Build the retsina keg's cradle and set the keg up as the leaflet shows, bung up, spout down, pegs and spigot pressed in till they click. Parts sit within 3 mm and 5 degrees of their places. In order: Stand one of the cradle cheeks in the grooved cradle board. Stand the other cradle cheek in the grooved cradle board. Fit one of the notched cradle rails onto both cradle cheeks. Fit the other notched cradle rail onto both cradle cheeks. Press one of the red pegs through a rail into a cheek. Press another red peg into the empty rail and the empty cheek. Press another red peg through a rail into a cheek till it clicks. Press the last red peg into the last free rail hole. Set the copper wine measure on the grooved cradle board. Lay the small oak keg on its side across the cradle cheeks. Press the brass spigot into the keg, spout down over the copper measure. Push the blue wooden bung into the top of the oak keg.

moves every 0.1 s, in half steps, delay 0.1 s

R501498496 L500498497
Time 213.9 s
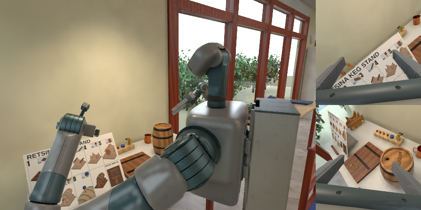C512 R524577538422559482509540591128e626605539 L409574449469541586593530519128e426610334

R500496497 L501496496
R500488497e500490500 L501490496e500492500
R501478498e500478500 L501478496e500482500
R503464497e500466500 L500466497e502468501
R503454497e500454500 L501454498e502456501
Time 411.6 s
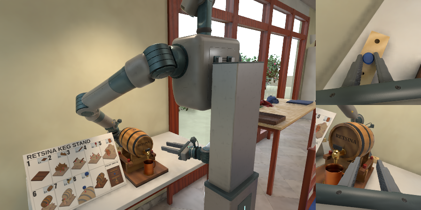C512 R508618499419507558557487581044e615598524 L429648566513582556597500477030e415543459

L503492497
L503468497
L503438497
L502402494501504498500e463442475
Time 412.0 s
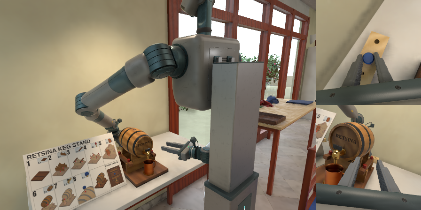C512 R508618499419507558557487581044e615598524 L429646566513582556597500477030e415543459

L503376487503508497500e454424468
L509360476504514495500e450414457
L515354466504516495500e451412447
L526354456504518495500e455416438
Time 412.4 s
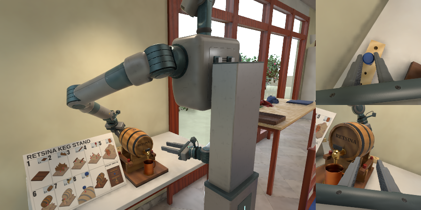C512 R508618499419507558557487581044e615598524 L429628564516581557596499473030e408533454

L536356447504520495500e461422434
L546362437504520495500e464422427
L557370428503520497500
L566382417503520497500
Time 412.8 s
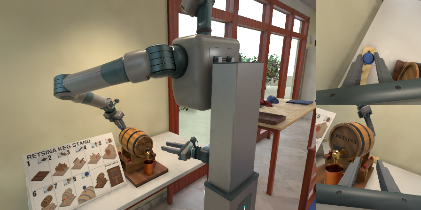C512 R508618499419507558557487581044e615598524 L434606556523579557593498464030e401520443

L575394409501520498500
L581408398498520499500
L584420391497520500500e490458427
L586436382496520502500e492464424
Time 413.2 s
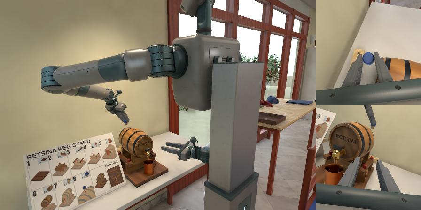C512 R508618499419507558557487581044e615598524 L443592544528578556590499456030e398511431

L586452376496520505500e496468427
L584474370493520505500e498478426
L577494374493520505500
L558520400495516503500
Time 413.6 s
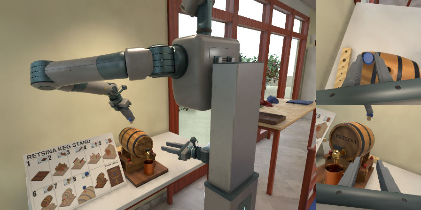C512 R508618499419507558557487581044e615598524 L457583523532580551585500447030e397506419

L539538434496512502500
L519536467
hold
L505508497
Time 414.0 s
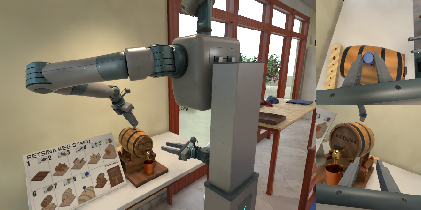C512 R508618499419507558557487581044e615598524 L462587513534581547581500442030e397508412

hold
hold
hold
hold
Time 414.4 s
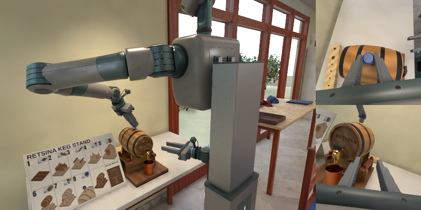C512 R508618499419507558557487581044e615598524 L463588513534581547581500441030e397508412

hold
L503500500
L503500500499500502500
L504504498
L504508498
L504510498
L503512500
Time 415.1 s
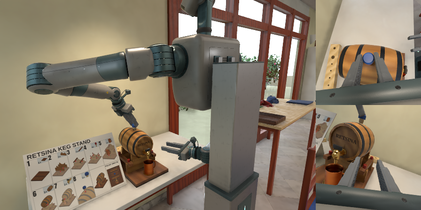C512 R508618499419507558557487581044e615598524 L463589512534582546581500441030e397509412

L503512500
L503514500
L503514500
L503514500502500501500
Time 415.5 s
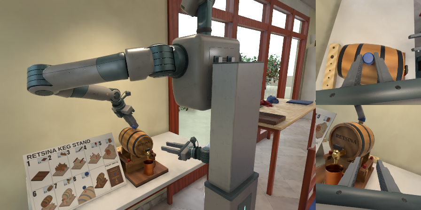C512 R508618499419507558557487581044e615598524 L463591512534582546581500441030e397510413

L503514500
L503514500
L503510500
L503506500
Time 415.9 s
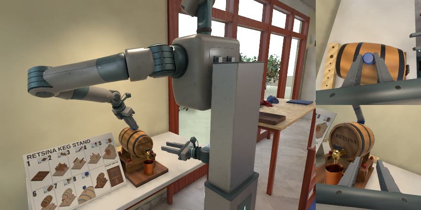C512 R508618499419507558557487581044e615598524 L463594512534582547581500441031e398511413

hold
hold
R525488513500500500507 L503502500499500502524
R547478528500500500515 L503500500
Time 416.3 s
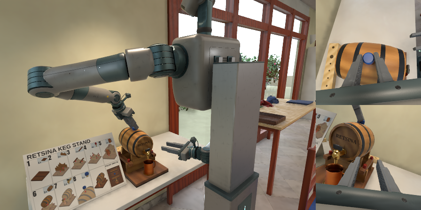C512 R508618499419507558557487581044e615598524 L463594512534581547581500441033e398512412

R572472548e561472552
R584472564e572460567 L503488500500500500500e499488502
R590472574e576452575 L495464491e497470485
R589474578e577446573 L478436482
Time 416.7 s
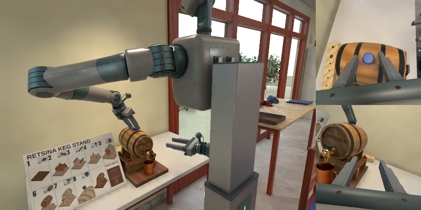C512 R518614506419507558557487581059e623594530 L463594512534582547581500441054e398512413

R578476566e569448561 L446418474499500502500
R564480555e554456547 L414418469497502503503
R540486533 L387426467
R522492518 L373436466499502502504
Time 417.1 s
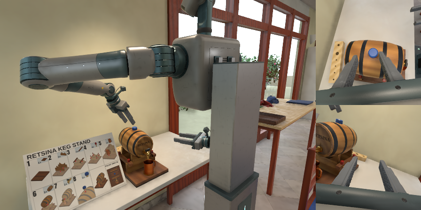C512 R529611516419507558557487581059e634586541 L454582509533583546581501441058e398503405

L367442463
L367444461
L368446456501500498500
L371450456
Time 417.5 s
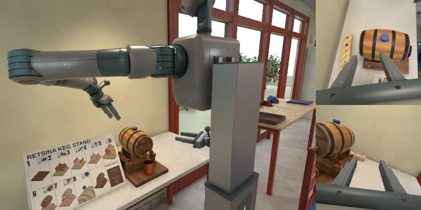C512 R531610518419507558557487581059e637584543 L433574503533583546580501441060e400498392

L385456460501498498500
L406464469501498498500
L441476480
L469486490
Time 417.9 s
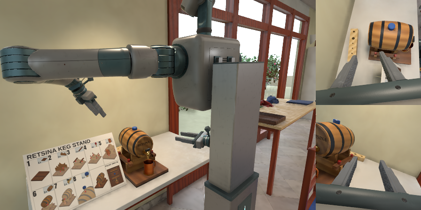C512 R531611517419507558557487581059e637584542 L416568498534582546581500441060e403497384

hold
hold
hold
hold
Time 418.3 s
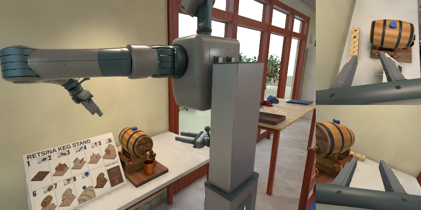C512 R531611518419507558557487581059e637584542 L412566497534582547581500441060e403497383

hold
hold
hold
hold
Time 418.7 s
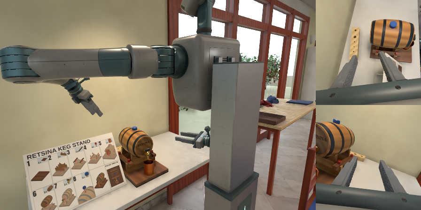C512 R531611518419507558557487581059e637584542 L412566497534582547581500441060e403497383

hold
hold
hold
hold
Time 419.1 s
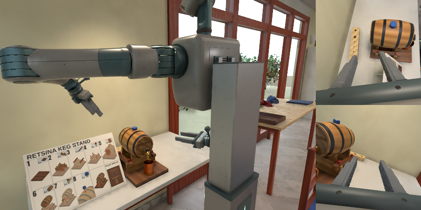C512 R531611518419507558557487581059e637584542 L412566497534582547581500441060e403497383

done
